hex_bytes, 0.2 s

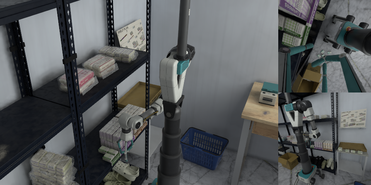R -84 1375 1579, 1 100 0, 82 -1 -57, 77, tips 0 -49 199, -31 -18 157, -43 25 199. Base. Camera 2117, 0 49 87, 100 0 0

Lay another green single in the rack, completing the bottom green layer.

7DE80180680080C8008FB8008008008008008008008008007FF792800
